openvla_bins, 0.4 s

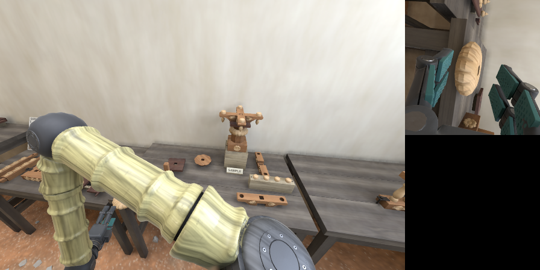R -457 393 739, -15 -28 95, 17 -95 -25, 62. Base. Head -58 31. Camera 754, 0 -86 -51

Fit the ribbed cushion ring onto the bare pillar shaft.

128 134 130 149 156 126 141 128 128 128 128 128
